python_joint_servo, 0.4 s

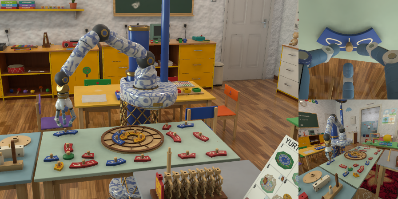R joints 70 53 6 85 -9 43 51, 252 -487 803, -1 0 -100, -36 -93 0, 32, tips 0 -24 147, 21 12 147, -21 12 146. Torso joints 532. Base. Camera 1965 -417 1480, -93 21 -31, 22 98 1
arm.servo_j([1.224, 0.931, 0.100, 1.490, -0.154, 0.742, 0.895])
arm.gripper.move(0.032)
arm.move_thumb(0.000, -0.024, 0.147)
arm.move_index(0.021, 0.012, 0.147)
arm.move_middle(-0.021, 0.012, 0.146)
torso.move(0.532)
base.move(0.000, 0.000, 0.000)

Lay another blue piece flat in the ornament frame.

arm.servo_j([1.219, 0.968, 0.091, 1.480, -0.151, 0.714, 0.899])
arm.gripper.move(0.020)
arm.move_thumb(0.000, -0.017, 0.147)
arm.move_index(0.016, 0.009, 0.147)
arm.move_middle(-0.017, 0.010, 0.146)
